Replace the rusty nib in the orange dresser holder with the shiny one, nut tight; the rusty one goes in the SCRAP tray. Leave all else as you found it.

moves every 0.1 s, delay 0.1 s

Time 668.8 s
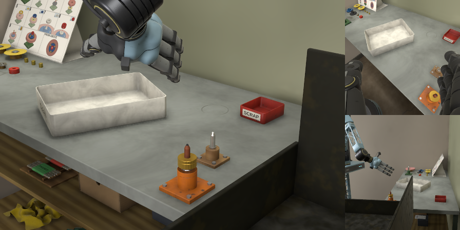C525 R481581495494556583599513498152t500408676i530590678m500590678r470590678e406459428

hold
Ri500503499r500503499
Ri500513494r500513494
Ri500520490r500520490
Ri500527483r500527483
Ri500521485r500521485
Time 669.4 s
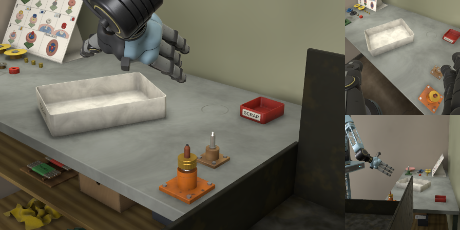C525 R481581495494556583599513498152t500407676i530611668m500590678r470611668e406459428

Ri500513490r500513490
Ri500507494r500507494
hold
hold
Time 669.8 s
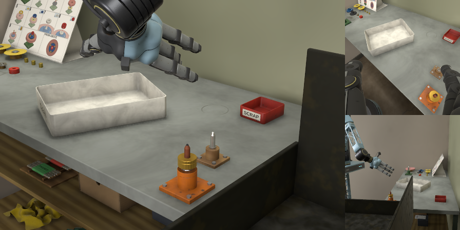C525 R481581495494556583599513498152t500407676i530624657m500590678r470624657e406459428

R501500500499501501500t500504500m500497500
R502501500498502503500t500507500m500493500
R503502500497504505500t500510500m500490500
R504503500496505507500t500510499m500490499
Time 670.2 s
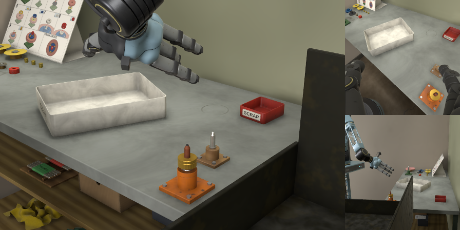C525 R482581495495557582599516495145t500415676i530625657m500582679r470625657e406459429

R506503499495507509500t500509499m500490499
R508504499493508511500t500508500m500490500
R509505499492510512500t500507500m500490500
R509505499491511512500t500506500m500490500
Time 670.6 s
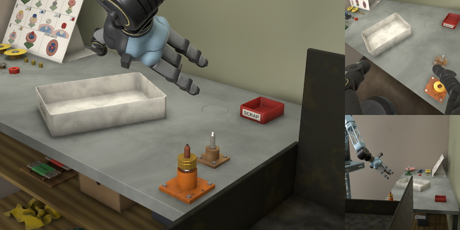C525 R485583495494563577594530482121t500425676i530625657m500569678r470625657e407459432

R509506499491512513500t500507500m500489500
R509505499491513513500t500507500m500489500
R510507499491514513500t500508499m500489500
R509506499491514512500t500509500m500489500
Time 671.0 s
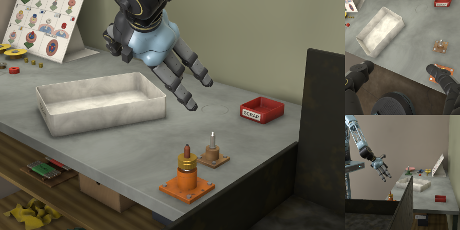C525 R488586494495572570582543462100t500433676i530625657m500556678r470625657e407459438

R509506499491514512500t500509500m500489500
R509507499490514512500t500509500m500488500
R510507500490515511500t500509500m500489500
R510507499491515510500t500509500m500495500
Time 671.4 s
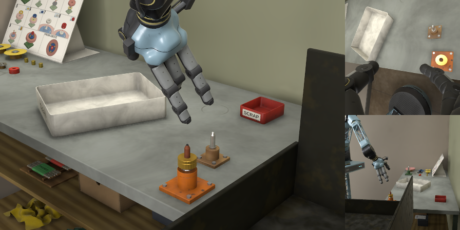C525 R492589493495579561564549441076t500443676i530625657m500542678r470625657e407460444

R508507499491516510500t500509500m500496500
R509508499491516510500t500510500
R509508500491516509500t500510500
R509508500491516509500t500503499i500499501m500494499r500499501
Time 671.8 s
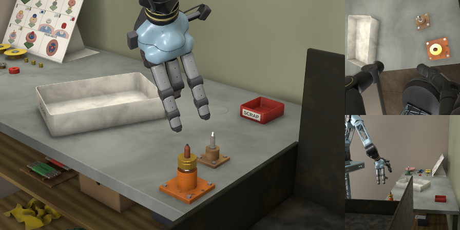C525 R496592493496586552541548423062t500453676i530625657m500539678r470625657e408462451

R508507499491517508500t500511498i500494505m500481496r500494505
R508508499491517508500t500502500i500501500m500501500r500501500
R508508500491517507500t500504500i500501499m500501500r500501499
R508509500491517507500t500500501m500510502
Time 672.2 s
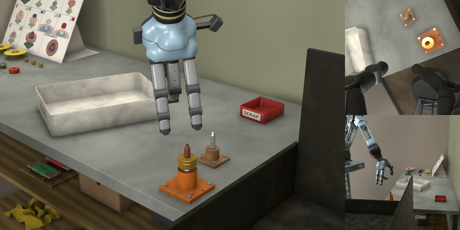C525 R500595492497591542516542410051t500459675i530623658m500533677r470623658e409464459

R507509500491518506500i500501499r500501499
R507509499491518506500
R507509500491518506500
R507509500491518505500
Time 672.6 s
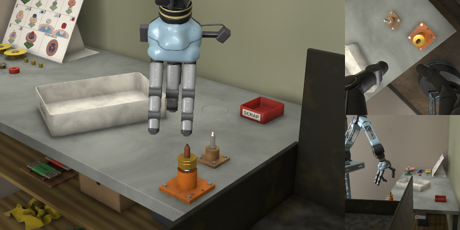C525 R502599492498595531488530405056t500459676i530624657m500538678r470624657e410467468

R507509500491518504500
R506510499491518504500
R506510500491519503500
R506511500491519503500
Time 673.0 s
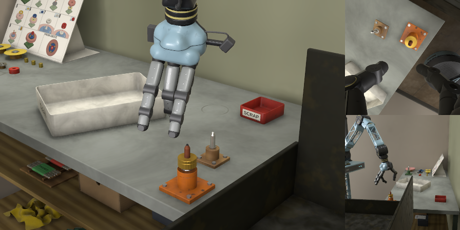C525 R505603491498598520462518409056t500459676i530624657m500538678r470624657e410471477

R505510500491518502500
R505511500492518501500
R504509501492516501500
R503509500493515501500
